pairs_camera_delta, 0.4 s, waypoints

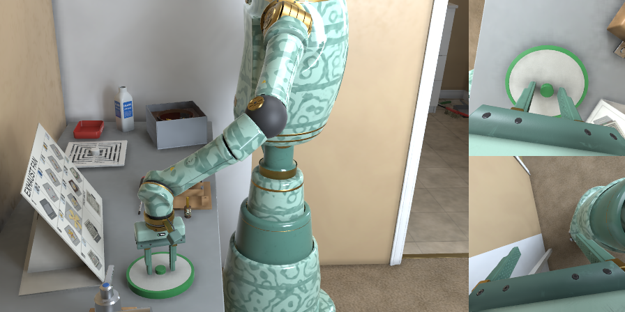R 112 -53 2015, 26 76 59, 7 59 -80, 110. L -176 265 1265, -3 91 42, -96 10 -28, 44. Base. Camera 1579, 2 -91 -41

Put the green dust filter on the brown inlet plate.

R: position x=+0 y=+0 z=+0 | L: position x=+0 y=+2 z=+1 rotation rx=-0.3 ry=-0.4 rz=-0.4 grip=-3 | base forward=+0 left=+0 turn_left=+0.1
